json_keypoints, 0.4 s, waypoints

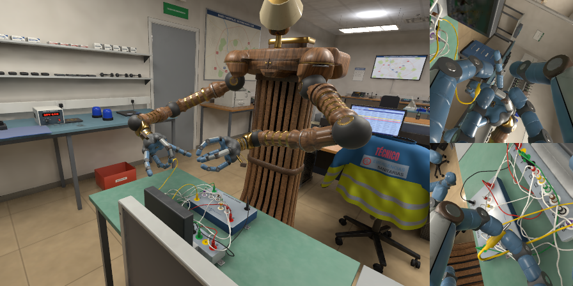R 661 -123 245, -13 83 -55, 2 -55 -84, 4, tips 0 -11 162, 116 0 177, 0 13 163, -130 0 171. L 596 19 297, 88 -38 -28, 46 82 34, 38, tips 0 29 179, 28 0 179, 0 -28 179, -28 0 179. Base. Camera 1219 665 661, -70 -65 -30, -69 72 5
{"right": {"points": [676.4, -222.5, 310.6, 660.6, -116.5, 255.2, 661.1, -129.9, 234.8], "thumb": [0.0, -11.3, 162.0], "index": [116.3, -0.3, 176.7], "middle": [0.2, 12.7, 162.9], "ring": [-129.6, -0.2, 170.7]}, "left": {"points": [489.6, 64.2, 330.0, 608.8, 42.3, 306.4, 582.2, -5.2, 286.9], "thumb": [0.0, 29.1, 178.7], "index": [28.5, -0.2, 179.0], "middle": [-0.1, -28.4, 178.9], "ring": [-28.4, 0.3, 178.9]}, "base": [0.0, 0.0, 0.000]}

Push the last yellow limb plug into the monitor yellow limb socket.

{"right": {"points": [673.2, -177.0, 316.6, 680.8, -64.1, 275.4, 675.5, -71.9, 257.8], "thumb": [0.0, 2.8, 150.3], "index": [116.4, -0.3, 176.6], "middle": [0.1, -11.3, 141.8], "ring": [-130.1, -0.1, 170.3]}, "left": {"points": [489.6, 64.4, 329.6, 608.9, 42.6, 306.0, 582.1, -5.1, 286.5], "thumb": [0.0, 28.9, 178.7], "index": [28.9, -0.2, 179.2], "middle": [-0.1, -29.1, 179.1], "ring": [-28.8, 0.3, 179.1]}, "base": [0.0, -0.1, 0.000]}
